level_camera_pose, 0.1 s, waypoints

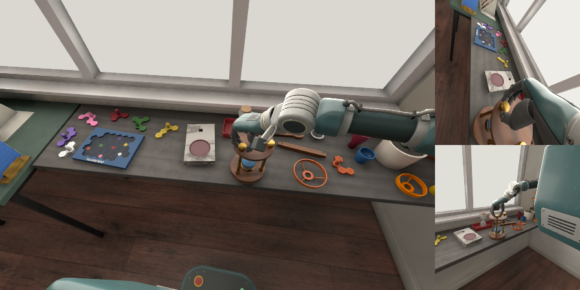R 77 454 340, 0 100 1, -73 0 68, 19, tips 15 30 124, 24 64 125, 6 63 125, -10 40 64, -21 39 57. Base. Camera 652, 0 80 60, 100 0 0
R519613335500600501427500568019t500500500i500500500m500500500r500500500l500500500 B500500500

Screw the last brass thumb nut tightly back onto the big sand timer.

R519614335500600501480499598004t501509497i499494498m500495498r500500497l501501497
